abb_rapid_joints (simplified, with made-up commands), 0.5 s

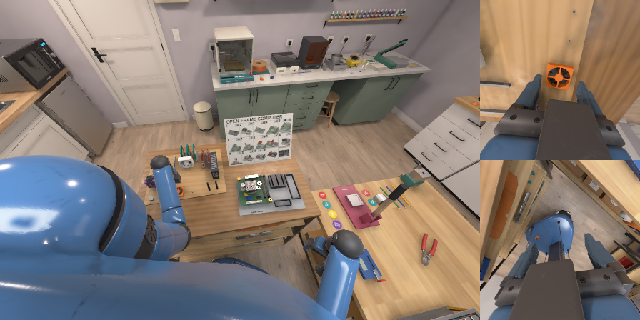R joints 6 -20 132 0 -112 9, 300 -239 956, 0 0 -100, -26 -97 0, 94. L joints 44 9 96 0 -105 -108, 375 496 917, 0 -1 -100, -90 -43 0, 71. Torso joints 785. Base. Head 20 52. Camera 100 26 1703, 58 21 -79, 34 -94 0
T_ROB_R: MoveAbsJ [6.1,-19.7,131.6,-0.1,-111.9,9.0], v10, fine, tool0;
T_ROB_R: g_MoveTo 94.0;
T_ROB_L: MoveAbsJ [43.6,8.7,96.0,0.1,-105.0,-108.4], v10, fine, tool0;
T_ROB_L: g_MoveTo 70.7;
Set_torso [784.6];
Set_base [0.0,0.0,0.0];
Set_head [20.0,52.1];

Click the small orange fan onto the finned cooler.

T_ROB_R: MoveAbsJ [6.0,-19.7,131.7,-0.2,-111.9,9.1], v10, fine, tool0;
T_ROB_L: MoveAbsJ [43.9,8.9,94.5,-0.3,-103.6,-108.3], v20, fine, tool0;
Set_base [-0.1,-0.1,0.0];
Set_head [19.9,52.1];
